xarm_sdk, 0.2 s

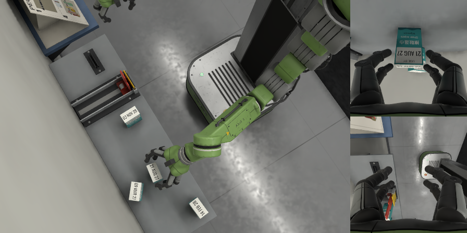R 447 -296 166, -3 0 -100, -100 0 3, 69, tips 18 -43 147, 18 43 147, -18 43 147, -18 -43 147. L 614 243 91, 65 -10 -75, 14 99 0, 73, tips 18 44 147, 18 -44 147, -18 -44 147, -18 44 147. Base. Camera 603 334 1343, -11 -17 -98, -85 52 0
right.set_servo_cartesian([446.9, -295.8, 165.8, 178.5, 0.2, -89.9])
right.set_gripper_position(466)
right.move_thumb(18.4, -42.5, 147.0)
right.move_index(18.4, 42.7, 146.6)
right.move_middle(-18.4, 42.9, 146.6)
right.move_ring(-18.4, -42.7, 146.7)
left.set_servo_cartesian([613.6, 242.6, 91.3, -179.7, 41.0, 171.9])
left.set_gripper_position(490)
left.move_thumb(18.4, 44.3, 147.1)
left.move_index(18.4, -44.3, 146.6)
left.move_middle(-18.4, -44.4, 146.6)
left.move_ring(-18.4, 44.4, 146.6)
base.move(0.0, 0.0, 0.0)

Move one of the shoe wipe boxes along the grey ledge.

right.set_servo_cartesian([446.4, -296.2, 165.9, 178.5, 0.1, -89.9])
right.set_gripper_position(472)
right.move_thumb(18.4, -42.8, 147.0)
right.move_index(18.4, 43.3, 146.5)
right.move_middle(-18.4, 43.3, 146.7)
right.move_ring(-18.4, -43.1, 146.7)
left.set_servo_cartesian([617.8, 241.8, 84.5, -179.8, 41.2, 171.9])
left.move_thumb(18.4, 44.2, 147.1)
left.move_index(18.4, -44.6, 146.6)
left.move_middle(-18.4, -44.6, 146.6)
left.move_ring(-18.4, 44.6, 146.6)
base.move(0.1, -0.1, 0.0)
